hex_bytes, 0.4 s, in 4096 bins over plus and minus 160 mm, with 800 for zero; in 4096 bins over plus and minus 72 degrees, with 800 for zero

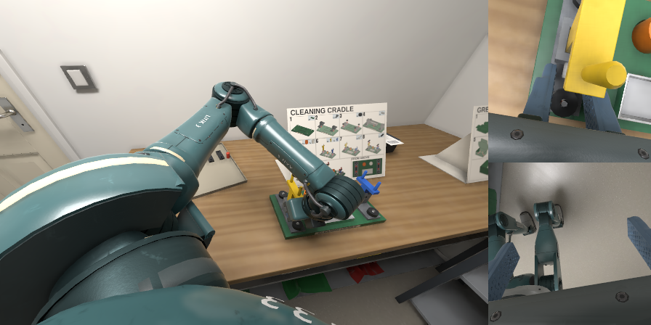R 435 145 -134, 0 100 0, 65 0 -76, 110. L 150 407 291, -9 88 46, 98 0 18, 28. Base. Head 49 37. Camera 466, 0 60 80, 100 0 0

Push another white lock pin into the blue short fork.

8008008008008008000008087FD74B800800800BE3800800800800800
